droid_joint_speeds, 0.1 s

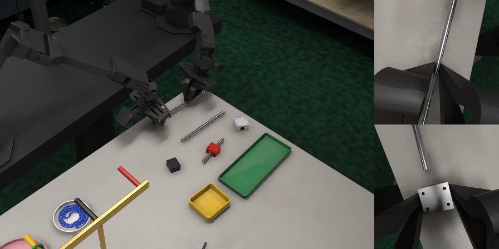R joints 55 37 84 9 44 147, 352 -19 13, 6 28 -96, 99 -15 2, 33. L joints 42 28 99 20 45 109, 372 118 25, -4 -29 -96, -99 17 -1, 7. Camera 976 -759 989, -40 58 -71, 79 61 6

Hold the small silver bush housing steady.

[0.00, 0.00, 0.00, 0.01, -0.01, -0.01, 0.65, 0.01, 0.00, 0.00, 0.00, 0.00, 0.00, 1.00]
